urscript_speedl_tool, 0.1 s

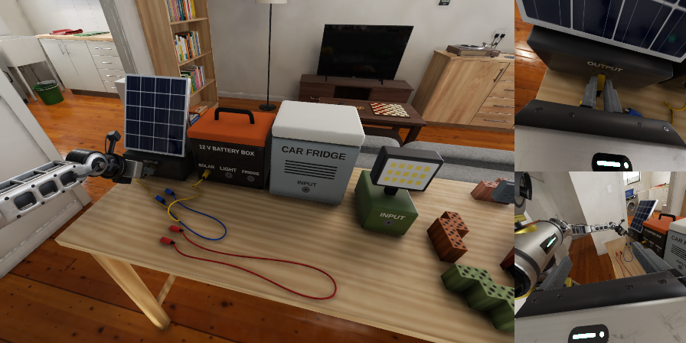R 220 137 87, -94 7 35, 35 5 94, 110. L -365 438 552, 17 68 71, 97 0 -23, 13. Base. Camera 491, 0 62 78, 100 0 0

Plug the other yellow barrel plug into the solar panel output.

speedl(in_tool([0.000, 0.000, 0.000, 0.00, 0.00, 0.00]), a=5) # right
rq_move(0) # right
speedl(in_tool([0.017, -0.002, 0.017, 0.00, 0.00, 0.00]), a=5) # left
rq_move(254) # left
set_base([0.000, 0.000, 0.00])
